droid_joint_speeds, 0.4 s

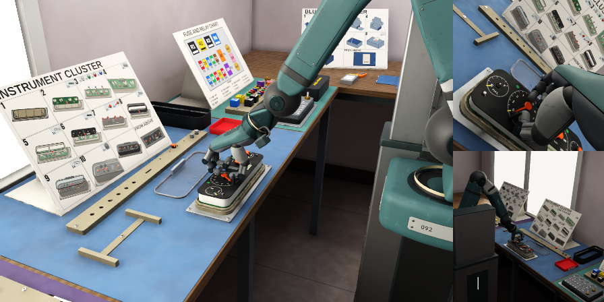R joints 89 15 136 -10 0, 80 -447 48, 0 -3 -100, 1 -100 3, 11, tips 18 29 107, 17 65 108, 6 43 74. Torso joints 506. Base. Camera 832 -96 514, -82 -38 -43, -42 91 -1

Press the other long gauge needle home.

[0.00, 0.03, -0.01, -0.02, 0.00, 0.89, 0.000, 0.000, 0.000, 0.000, 0.000, 0.000, 0.000, 0.000, 0.000, 0.000, 0.000, 0.000, 0.000]
